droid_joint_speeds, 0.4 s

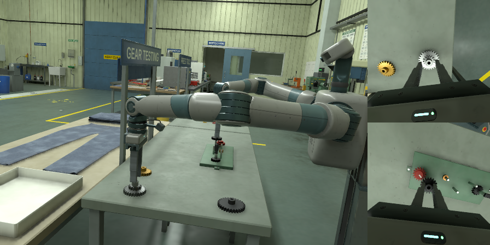R joints 103 43 -101 106 98 -85 46, 593 -227 96, 0 0 -100, -26 97 0, 24. L joints 100 42 -110 58 -77 83 -153, 744 455 62, 0 0 -100, -22 97 0, 44. Torso joints 675. Base. Camera 285 1348 471, 30 -93 -20, -94 -32 7

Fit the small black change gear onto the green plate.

[-0.02, -0.02, 0.00, -0.02, -0.01, 0.01, 0.02, 1.00, -0.05, 0.00, 0.00, -0.01, -0.01, -0.04, 0.00, 0.65, 0.000, 0.000, 0.000, 0.000]
